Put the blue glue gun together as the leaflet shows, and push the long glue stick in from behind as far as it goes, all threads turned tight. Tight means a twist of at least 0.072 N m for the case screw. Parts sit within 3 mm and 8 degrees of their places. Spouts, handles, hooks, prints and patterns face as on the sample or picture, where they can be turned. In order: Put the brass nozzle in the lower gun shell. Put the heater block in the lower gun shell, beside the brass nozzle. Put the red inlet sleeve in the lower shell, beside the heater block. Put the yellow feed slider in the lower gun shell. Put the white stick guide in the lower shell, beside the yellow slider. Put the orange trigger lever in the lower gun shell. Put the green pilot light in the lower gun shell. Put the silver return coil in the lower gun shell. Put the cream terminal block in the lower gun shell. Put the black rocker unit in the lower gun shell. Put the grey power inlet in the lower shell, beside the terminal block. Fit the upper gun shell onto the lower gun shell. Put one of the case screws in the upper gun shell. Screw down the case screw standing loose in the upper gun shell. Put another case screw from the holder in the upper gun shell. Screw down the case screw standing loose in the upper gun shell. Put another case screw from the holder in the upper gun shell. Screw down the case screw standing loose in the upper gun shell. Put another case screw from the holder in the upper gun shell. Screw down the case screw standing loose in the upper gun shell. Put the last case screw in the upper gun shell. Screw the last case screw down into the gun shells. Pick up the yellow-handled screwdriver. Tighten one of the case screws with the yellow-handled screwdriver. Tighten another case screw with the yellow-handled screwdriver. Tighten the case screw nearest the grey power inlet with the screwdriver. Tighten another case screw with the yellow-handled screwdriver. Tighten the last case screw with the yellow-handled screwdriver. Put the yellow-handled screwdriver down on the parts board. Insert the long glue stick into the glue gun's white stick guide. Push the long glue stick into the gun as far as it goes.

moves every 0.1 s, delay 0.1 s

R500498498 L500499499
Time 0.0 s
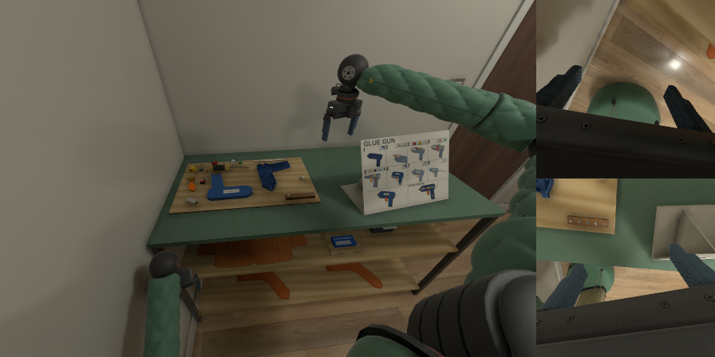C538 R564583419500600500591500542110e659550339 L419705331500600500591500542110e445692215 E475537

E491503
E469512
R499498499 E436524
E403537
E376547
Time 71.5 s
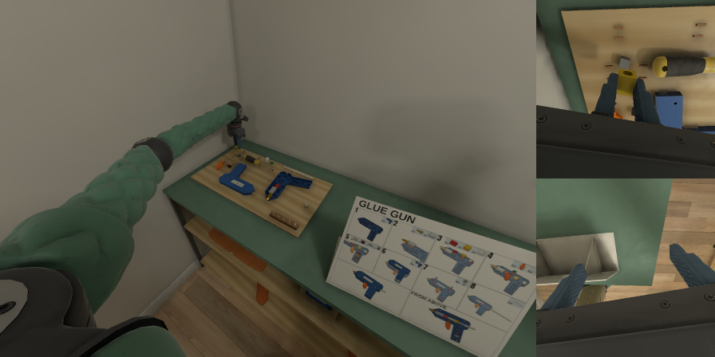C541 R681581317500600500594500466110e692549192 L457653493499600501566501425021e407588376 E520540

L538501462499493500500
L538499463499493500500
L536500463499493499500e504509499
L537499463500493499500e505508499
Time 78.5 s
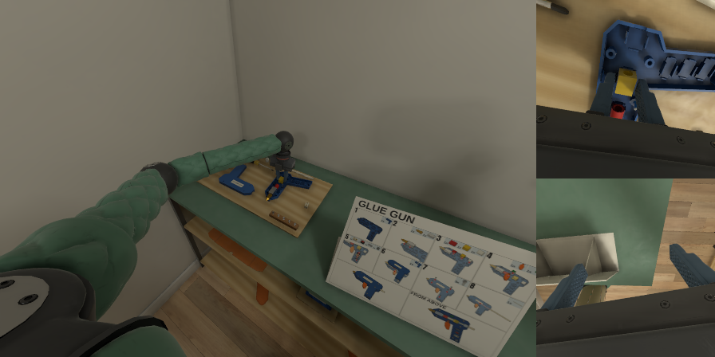C541 R681582317500600500594500466110e692549193 L516664437500600500588500453028e408607370 E520540

L496473508501498500500
L492473517501495500504
L486482529500491500500
L483495539500488500507
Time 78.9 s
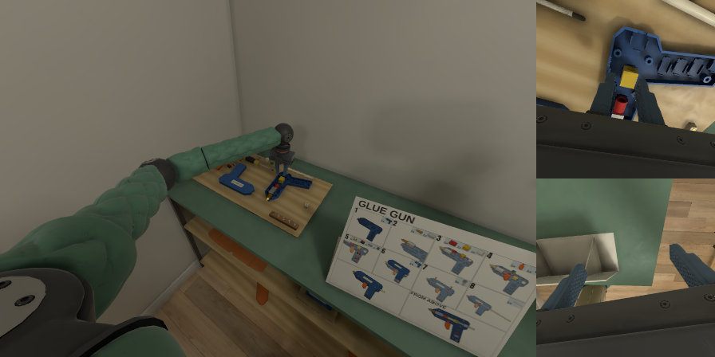C541 R681582317500600500594500466110e692549193 L515655441500600501590500456028e408603372 E520540

L481502543500487500500
L481502544500487500500e522493508
L481502544500486500500e525491509
L481501542501487500505
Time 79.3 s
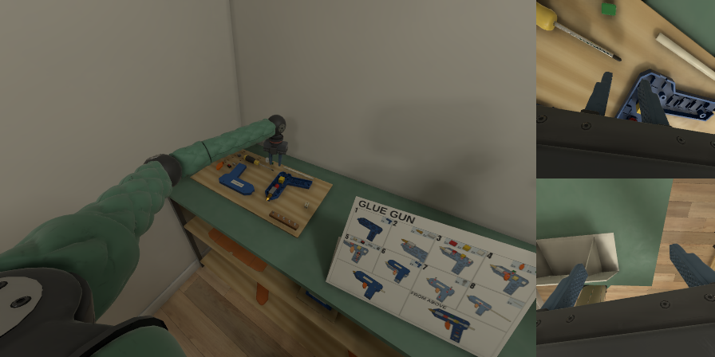C541 R681582317500600500594500466110e692549193 L507655459500600499596500473035e413600374 E520540

L482501541501487500500
L483501540501488500500
L486501532501491500500
L490500520501494500500
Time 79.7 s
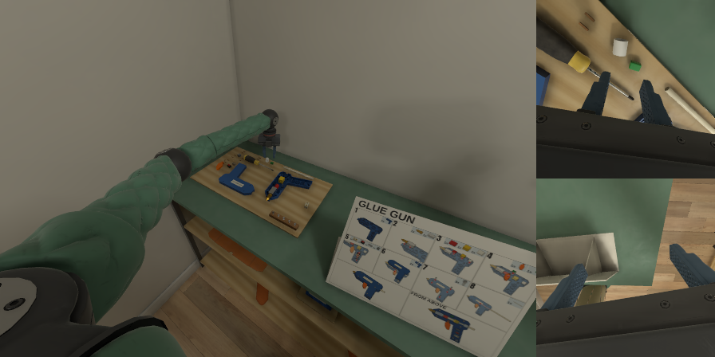C541 R681582317500600500594500466110e692549192 L500656477500600499600500492040e422597377 E520540

L494499510501496500500
hold
hold
hold
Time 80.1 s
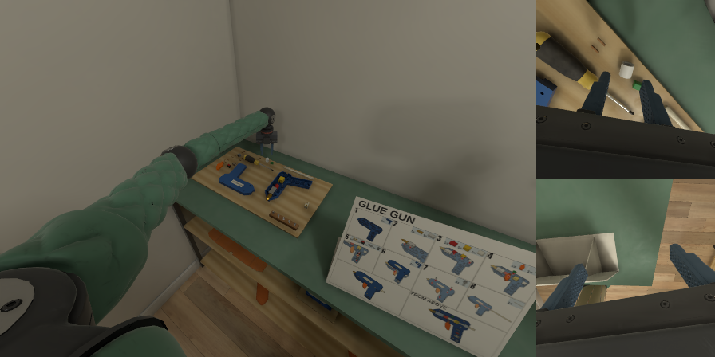C541 R681582317500600500594500466110e692549192 L497656483500600500600500499040e425596378 E520540

hold
hold
L500499499
hold
hold
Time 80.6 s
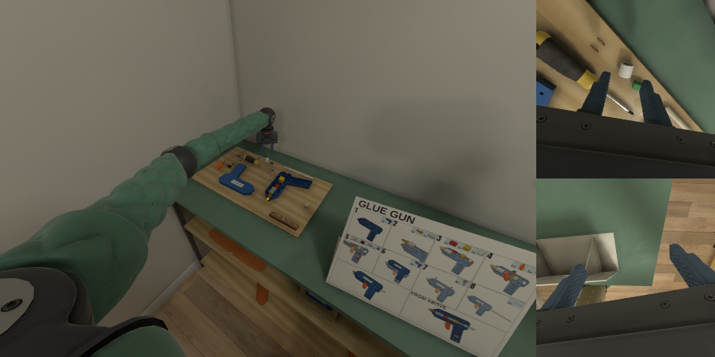C541 R681582317500600500594500466110e692549192 L497656483500600500600500499040e425596378 E520540

hold
L499507499500500500489
L499515499500501500488
L499519499
L499518499
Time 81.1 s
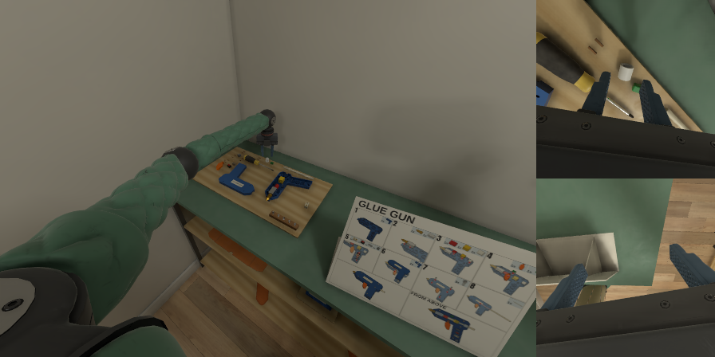C541 R681582317500600500594500466110e692549192 L497660483500600500600500498030e426597377 E520540

L499514499
L499509499
L499504498
hold
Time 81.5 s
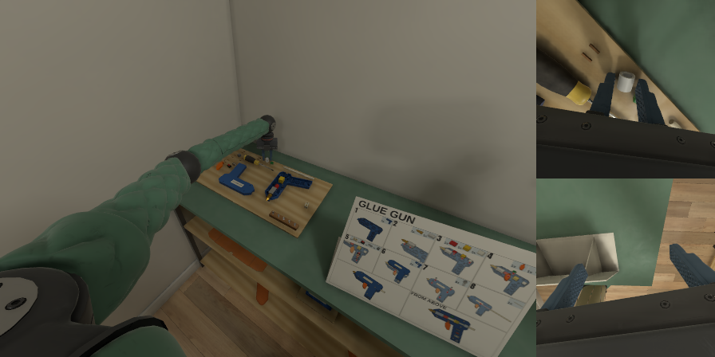C541 R681582317500600500594500466110e692549192 L497666483500600500600500498028e428600376 E520540

L499498499
hold
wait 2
L499499499500500500486
hold
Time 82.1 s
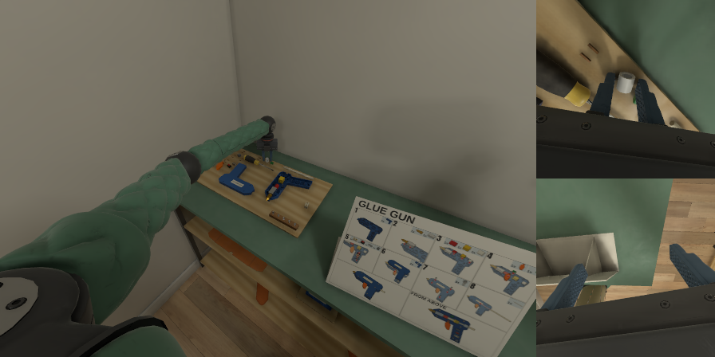C541 R681582317500600500594500466110e692549192 L497667483500600500600500498028e428600376 E520540

hold
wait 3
L499498499500500499494
hold
hold
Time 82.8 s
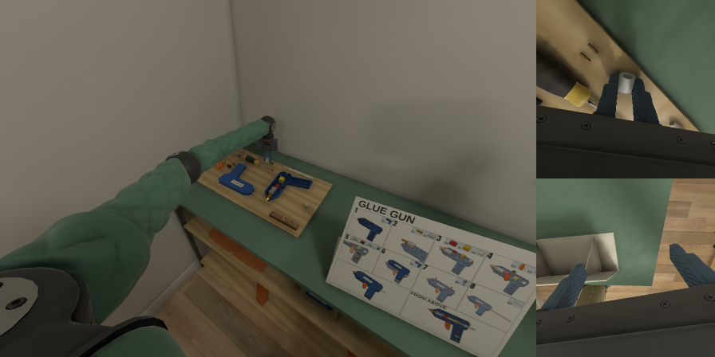C541 R681582317500600500594500466110e692549192 L497667483500600500600500498019e428600376 E520540

hold
L499489499
L499479499e508489505
L501469495
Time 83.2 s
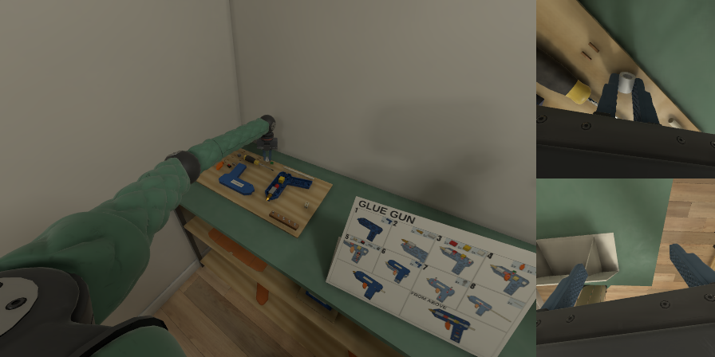C541 R681582317500600500594500466110e692549192 L498664483500600500600500498019e427600376 E520540

L505467489500503500500
L514475478500508500500
L522489467500513500500
L526498460499516500500
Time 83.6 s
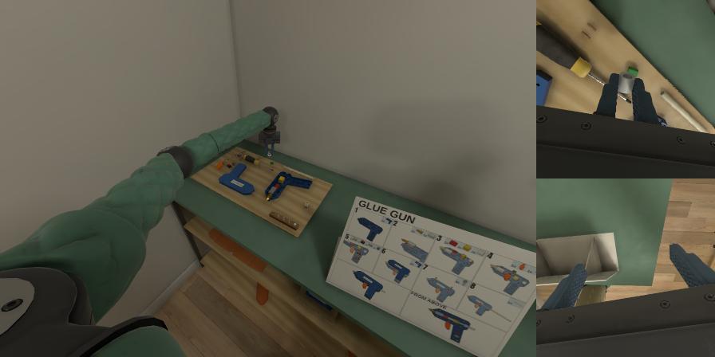C541 R681582317500600500594500466110e692549192 L502653476500600501599500490019e422596377 E520540

L526499459499516500500
L527499459499516500500e503506498
L527500459500516500500e505505499
L525502462500515499500e507507499
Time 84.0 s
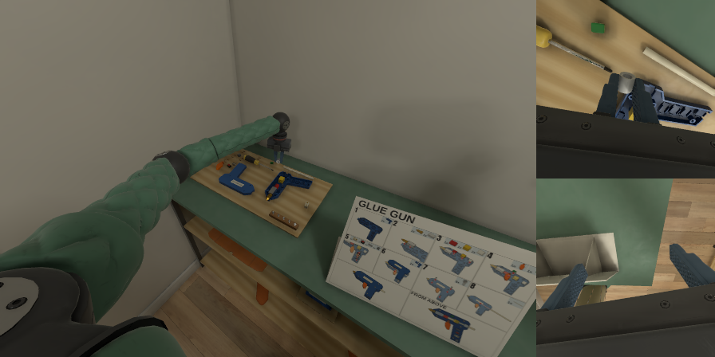C541 R681582317500600500594500466110e692549192 L514653459499600500594501466019e418599375 E520540

L521507468499513499500
L512511480
L504514492500503500500
L499512499
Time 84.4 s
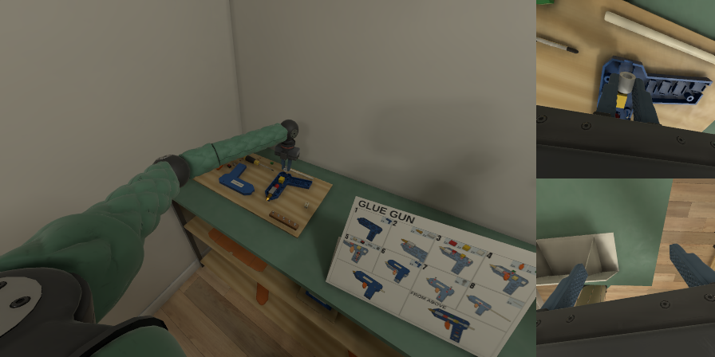C541 R681582317500600500594500466110e692549193 L522657448500600500588500453019e418602375 E520540

L499508500500500500500
hold
L499499499
hold
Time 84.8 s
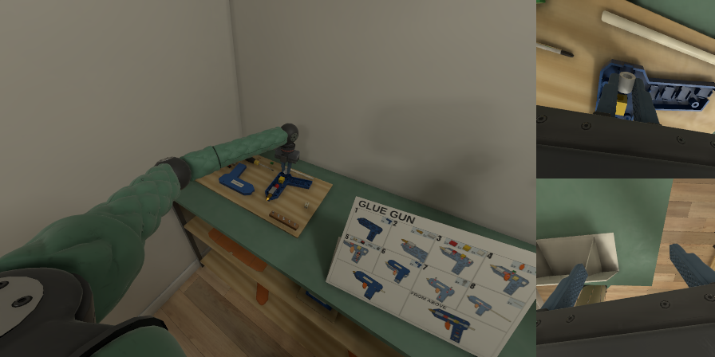C541 R681582317500600500594500466110e692549192 L522661448500600500588500452019e419604374 E520540

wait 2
L499501499
L499503499
L499504499500499500500
L499504499
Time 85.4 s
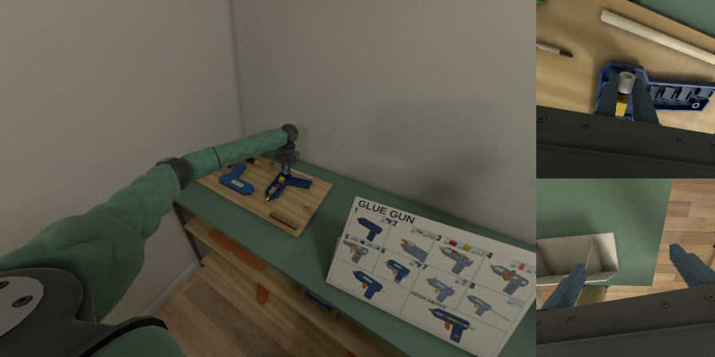C541 R681582317500600500594500466110e692549193 L522662448500600500588500453019e419604374 E520540

L499505499
L498505499
L498505499
L498504500
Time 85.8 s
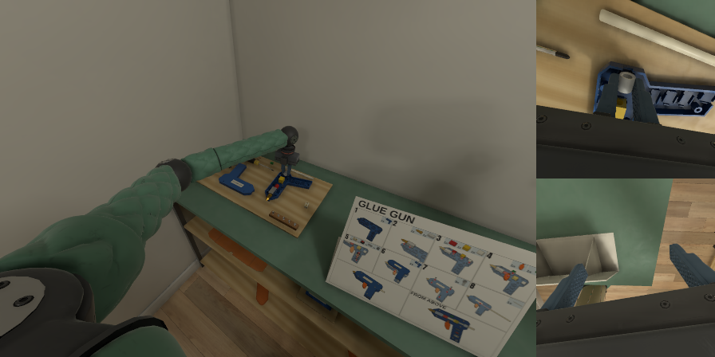C541 R681582317500600500594500466110e692549193 L522664448500600500588500453019e419605373 E520540

L499502500
L499498499
hold
hold
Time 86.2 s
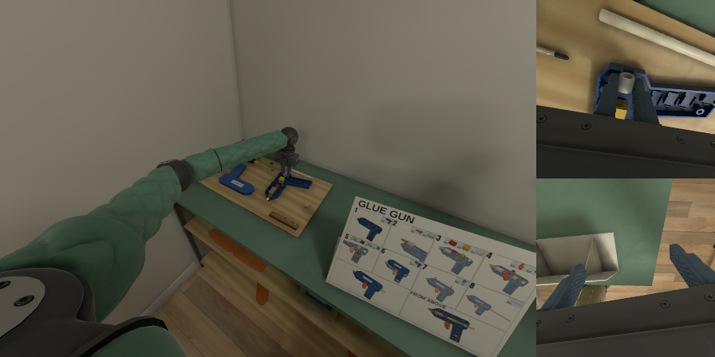C541 R681582317500600500594500466110e692549193 L522665448500600500588500453019e419606373 E520540

hold
hold
hold
L499499500500500499510
L499499500500500499507
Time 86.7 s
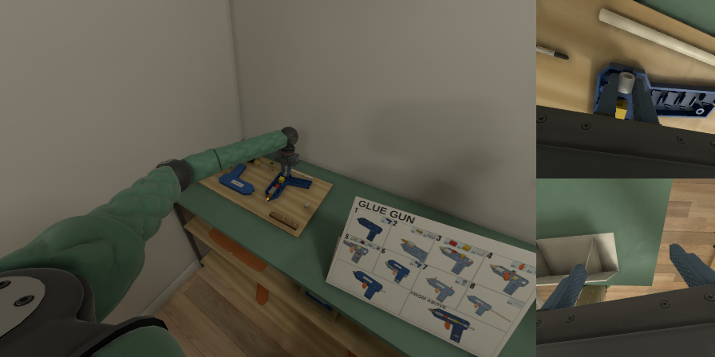C541 R681582317500600500594500466110e692549192 L522665448500600500588500453019e419606373 E520540

hold
hold
hold
hold
L499487499
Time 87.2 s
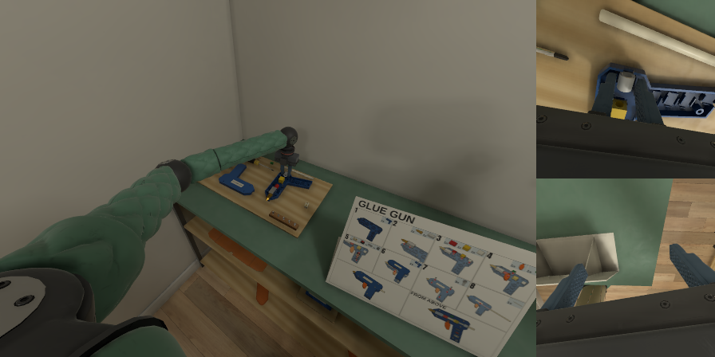C541 R681582317500600500594500466110e692549193 L522665448500600500588500453026e419606373 E520540

L497476500
L486471503500499500500
L473474505500498500505
L459483510500497500500
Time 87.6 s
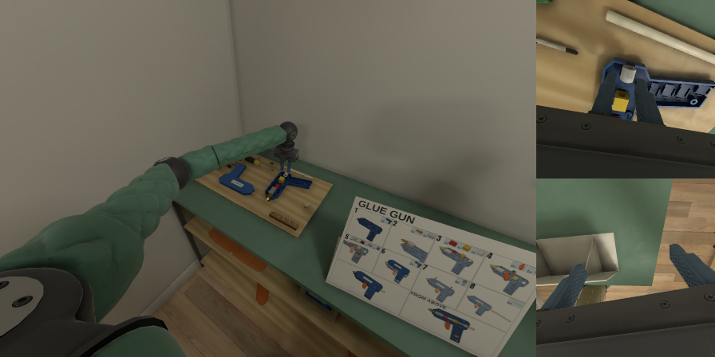C541 R681582317500600500594500466110e692549192 L520657449500600500589500454026e417603374 E520540

L451495512500497500508e476494496
L446501514500496500500
L447500514500496500503
L446501513500496500500
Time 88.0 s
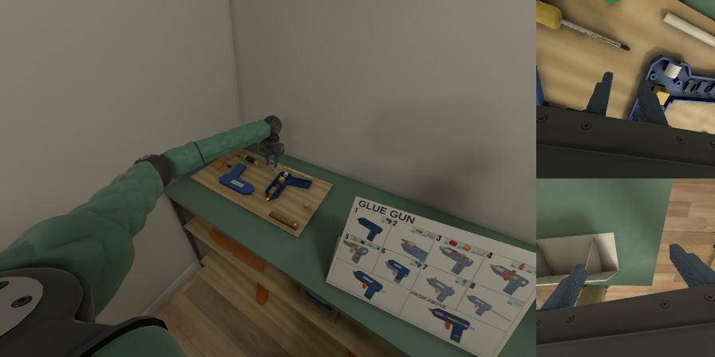C541 R681582317500600500594500466110e692549193 L501654454500600500591500458034e404600371 E520540

L446501512500496500503
L447501513500497500500e480496493
L446500514500496500503e481494494
L448501513500496500500e484495494
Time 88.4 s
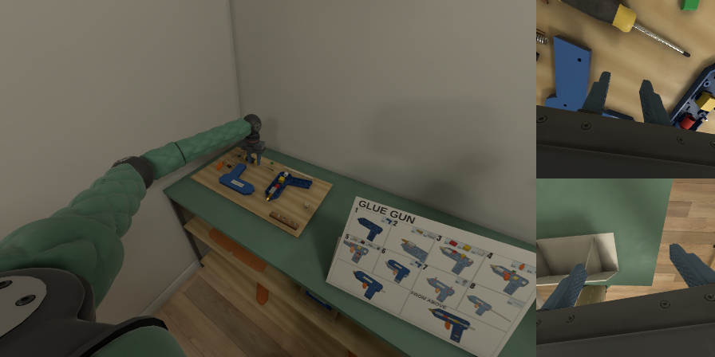C541 R681582317500600500594500466110e692549192 L478655460500600500593500463040e391599367 E520540

L446501513500496500504e485496494
L447501513500497500500e486496494
L447501513500496500503
L447501513500496500500
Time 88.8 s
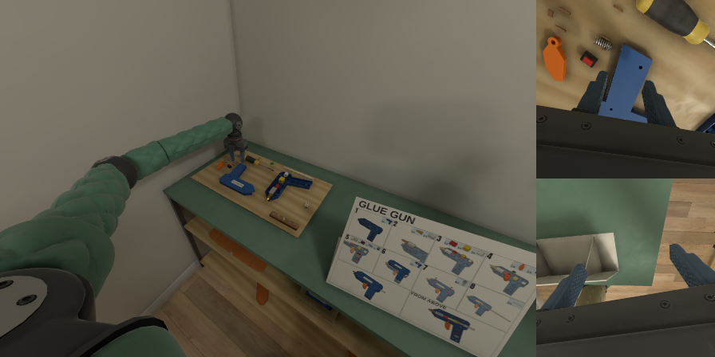C541 R681582317500600500594500466110e692549192 L456656465500600500595500468047e381596363 E520540

L448501513500496500500
L459501510
L472500506501498500500
L486499503
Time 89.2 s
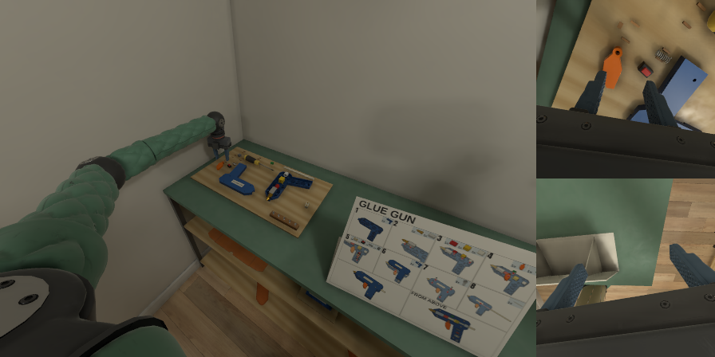C541 R681582317500600500594500466110e693549192 L436656471501600500596499473050e375594359 E520540

hold
hold
hold
hold
hold
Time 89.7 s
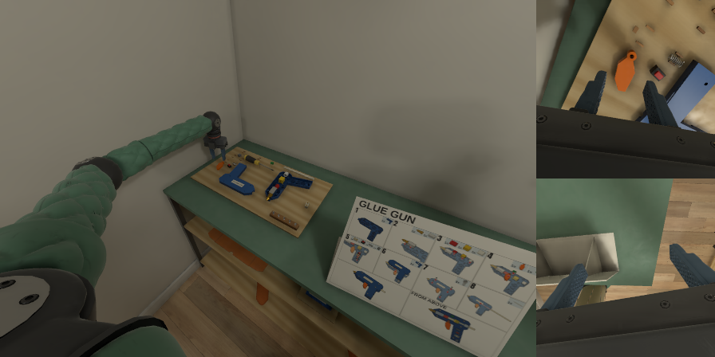C541 R681582317500600500594500466110e693549193 L432656472500600500597500474050e373594359 E520540

L499507499500500500489
L499515499500500501488
L500519499
L500518499e512507505
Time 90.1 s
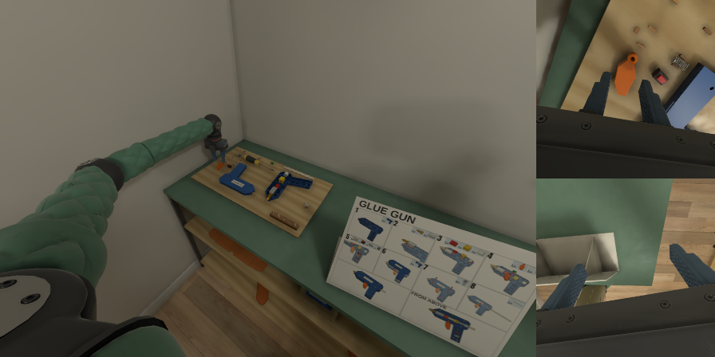C541 R681582317500600500594500466110e693549193 L432661472500600500597500474038e374595359 E520540

L499515499e510505504
L499509499
L499504498
hold
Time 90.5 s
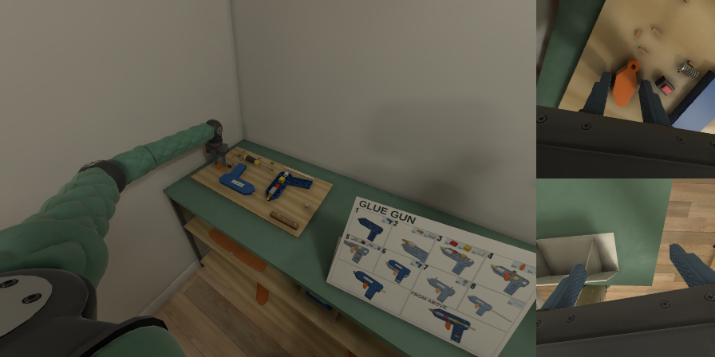C541 R681582317500600500594500466110e693549192 L432667472499600500597501474038e375597359 E520540

hold
hold
L500499500500500499486
hold
hold
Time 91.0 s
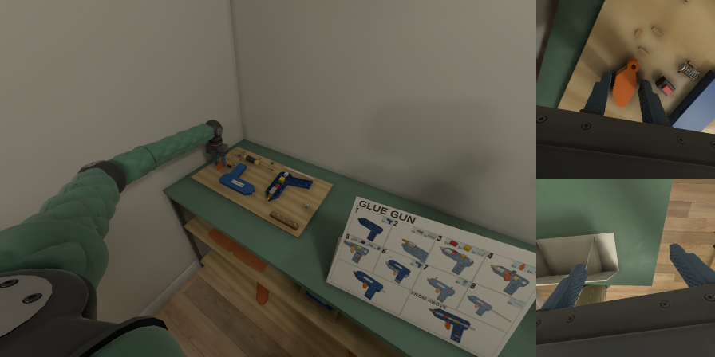C541 R681582317500600500594500466110e693549193 L432667472500600500597500474029e375597359 E520540

hold
hold
L499499499500500500495
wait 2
L499488499
L500477498
L503468497500499500500
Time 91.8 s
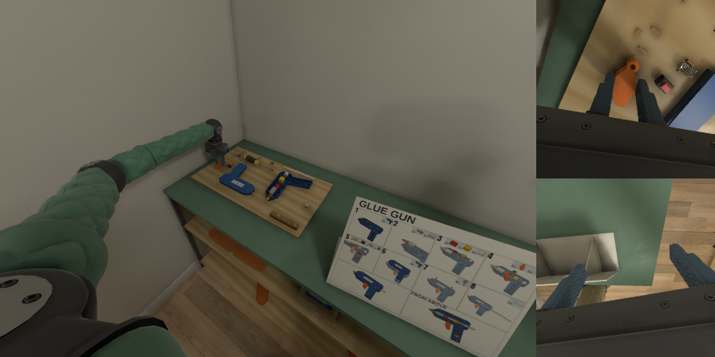C541 R681582317500600500594500466110e693549192 L432664472500600500597500474028e375597359 E520540

L508467494500497500500
L517476490500491500500
L525488486500486500500
L531497483499483500500e513505506
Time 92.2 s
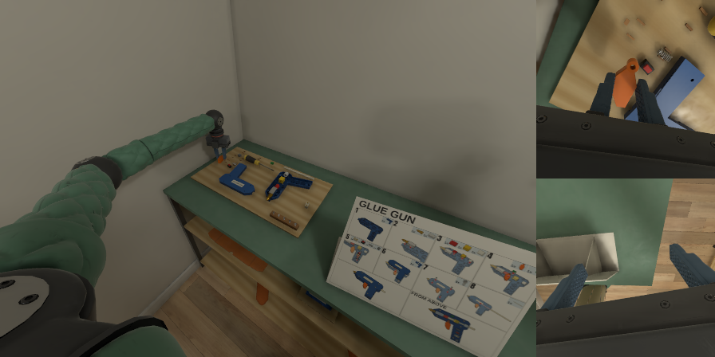C541 R681582317500600500594500466110e693549193 L438653469500600501599500483028e373594359 E520540

L533498483499482500500e514506506
L535499482500482500500e514508505
L534500481500482500500e514509505
L534499481500482499500
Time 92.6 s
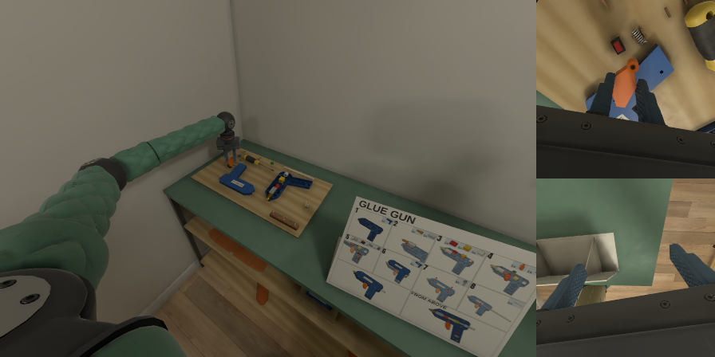C541 R681582317500600500594500466110e693549192 L452653462499600500600501510028e376596360 E520540

L533499481500482499500
L533499481500482500500
L534499481500482500500
L534499482500482500500
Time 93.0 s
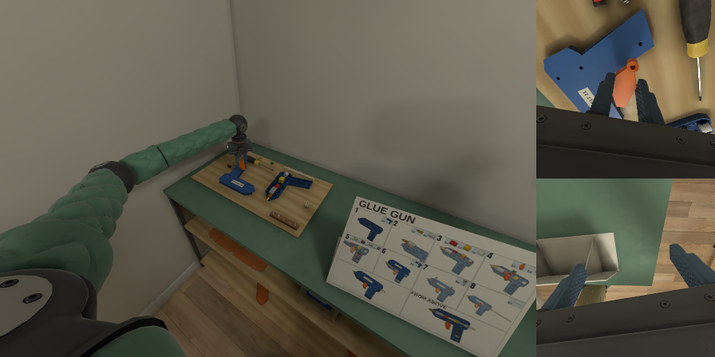C541 R681582317500600500594500466110e692549193 L467653454500600500593500536028e380599361 E520540

L534499481500482500500
L533499481500482499500e521510507
L533499481500482499500e522509507
L533499482499482500500e524510507
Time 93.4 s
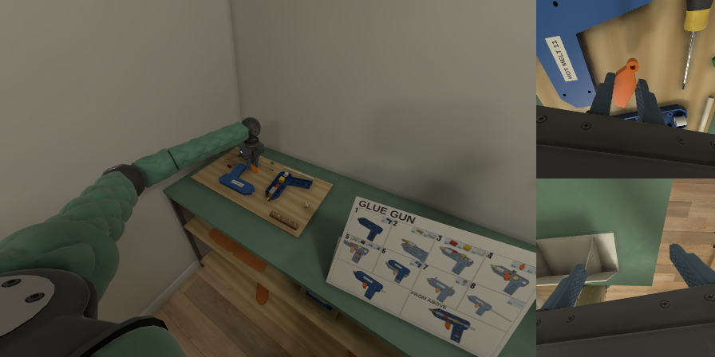C541 R681582317500600500594500466110e692549193 L482653446500600500580500560028e385603362 E520540

L534499481499482500500
L534499482500482500500
L533499482500482500500
L534499481500482499500
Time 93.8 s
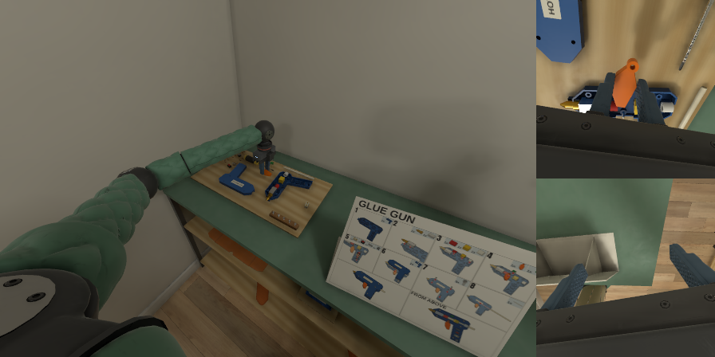C541 R681582317500600500594500466110e692549193 L497653439500600500561501579028e393608364 E520540

L534499481501481499500
L532499481500482500500e528510505
L533499481500482500500e530510505
L533499482500482500500e530511504
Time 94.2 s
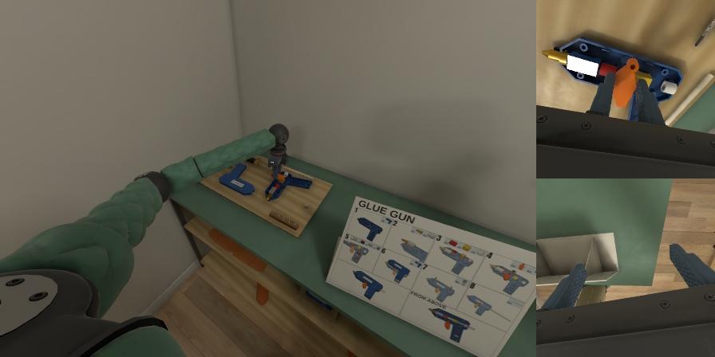C541 R681582317500600500594500466110e692549193 L511653431500600500538500593028e402613366 E520540

L530502483500483500500e529512503
L519509489500489500500
L508515495
L501513498
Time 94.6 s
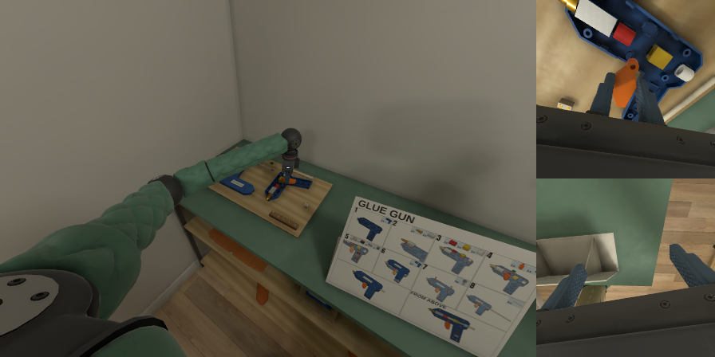C541 R681582317500600500594500466110e692549193 L522656426500600500519500598028e411617366 E520540

L499507499
hold
hold
hold
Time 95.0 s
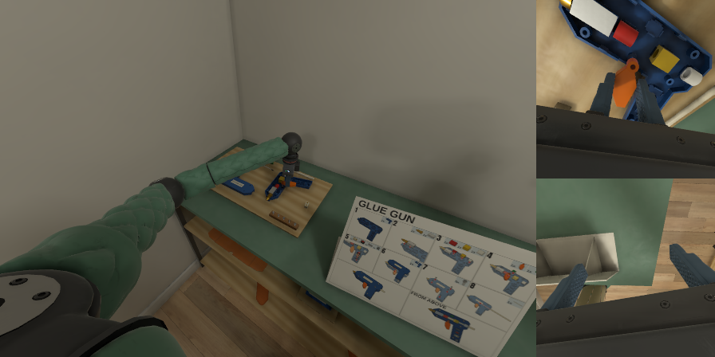C541 R681582317500600500594500466110e692549193 L523659425500600500519500598028e412619365 E520540

hold
L498499500
L498501500
L499504499
L499505499
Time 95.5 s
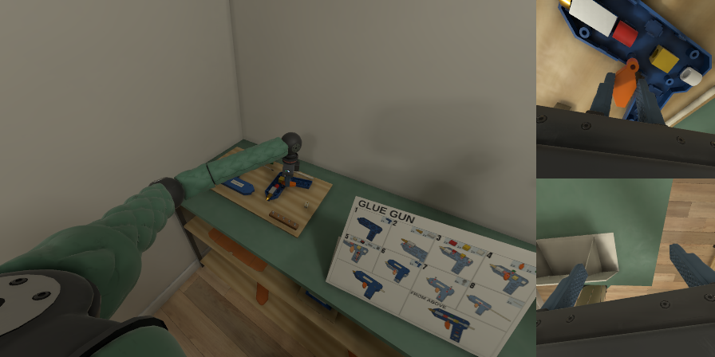C541 R681582317500600500594500466110e692549193 L522660425500600500519500598028e412619365 E520540

L499505499
L499497499
hold
hold
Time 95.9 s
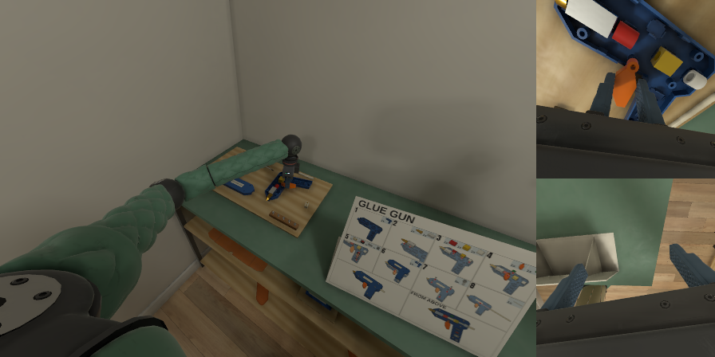C541 R681582317500600500594500466110e692549193 L523661425500600500519500598028e412620365 E520540

hold
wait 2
L499499500
L499502500
L498504500
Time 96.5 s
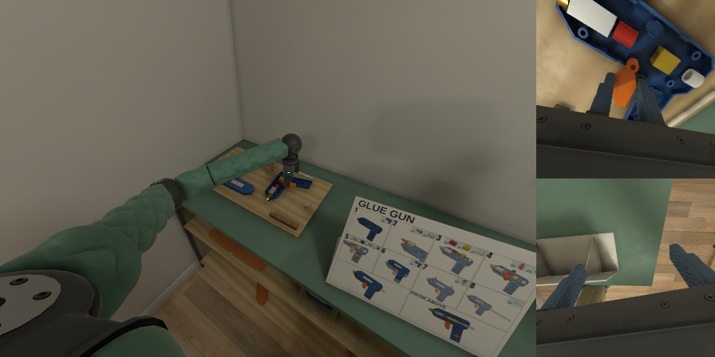C541 R681582317500600500594500466110e692549193 L523661425500600500519500598028e412620365 E520540

L498505500
L498504500
L499504499
L499503499
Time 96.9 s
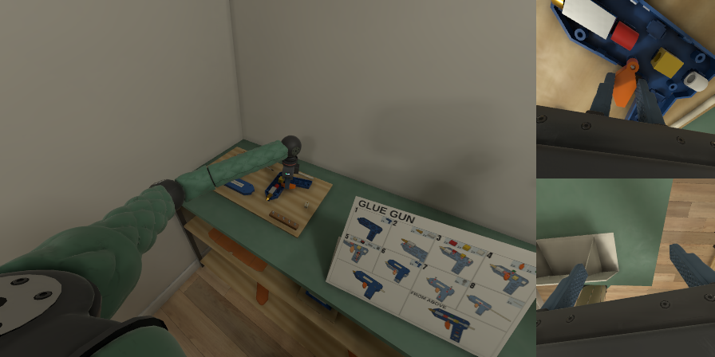C541 R681582317500600500594500466110e692549193 L522664426500600500519500598028e412620365 E520540

L499501500
hold
hold
L499499499500500500510
L499499499500500500507
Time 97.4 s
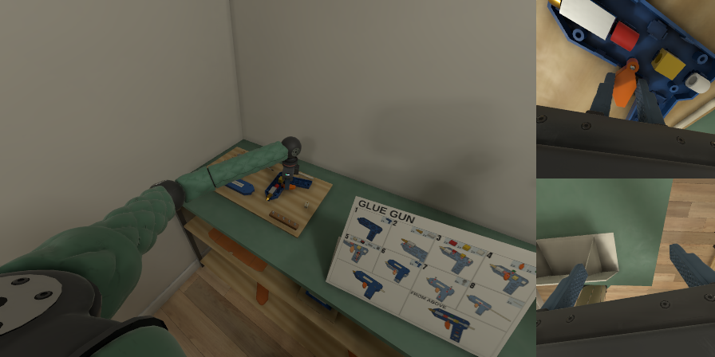C541 R681582317500600500594500466110e692549193 L522664426500600500519500598028e412621364 E520540

hold
hold
hold
hold
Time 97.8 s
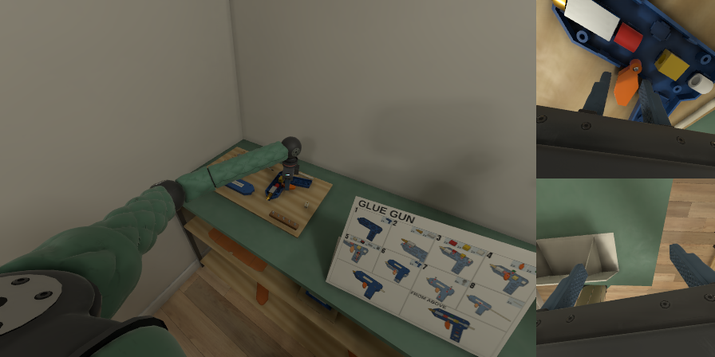C541 R681582317500600500594500466110e692549193 L522664426500600500519500598038e412621364 E520540

hold
hold
hold
L499489499
L498478501
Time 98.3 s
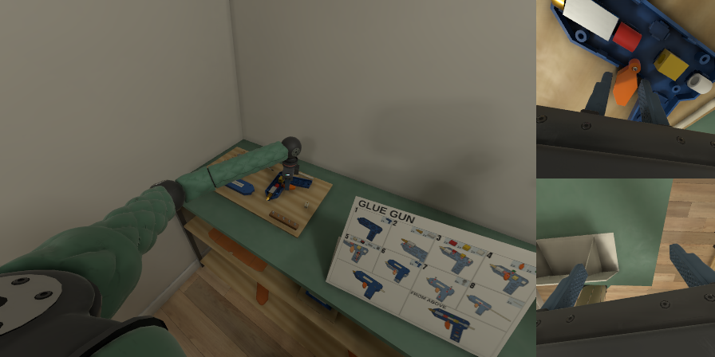C541 R681582317500600500594500466110e692549193 L522664426500600500519500598036e412621364 E520540

L495472511
L491474522
L486484534e509485510
L483494543e511485510
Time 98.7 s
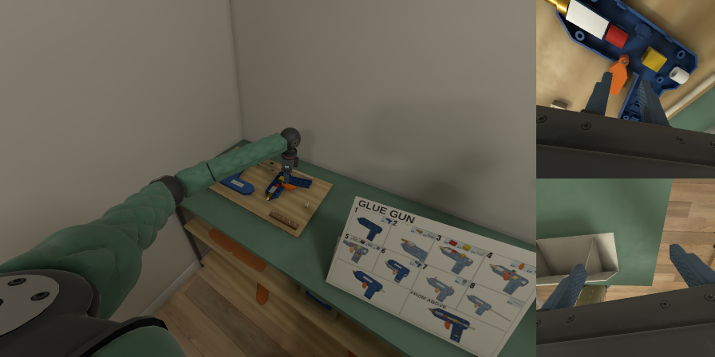C541 R681582317500600500594500466110e692549193 L521655430500600500519500598035e412617367 E520540

L481501548e514488509
L482501549e518488510
L482501547e520488510
L482500547e523487510
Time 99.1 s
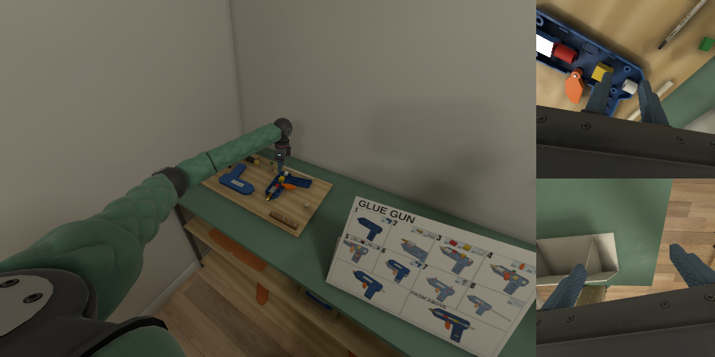C541 R681582317500600500594500466110e692549193 L514654450500600499519501598035e416611370 E520540

L482501547e527487510
L483501545e530486510
L486501536e528488508
L490500524e524491507
